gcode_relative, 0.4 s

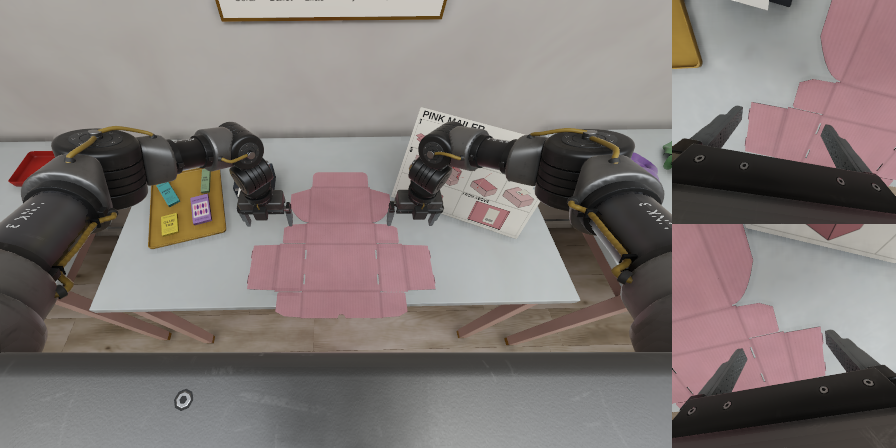R 560 -214 111, 0 0 -100, 0 -100 0, 110. L 558 191 112, 0 0 -100, 1 -100 0, 110. Base. Head 0 59. Camera 118 0 829, 52 0 -86, 0 -100 0

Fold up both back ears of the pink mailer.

T1 G91 G1 X2.7 Y-1.3 Z-22.7 A0.0 B0.0 C1.5 S58.8
T2 G91 G1 X4.5 Y-1.7 Z-22.3 A0.1 B0.0 C-2.1 S67.5
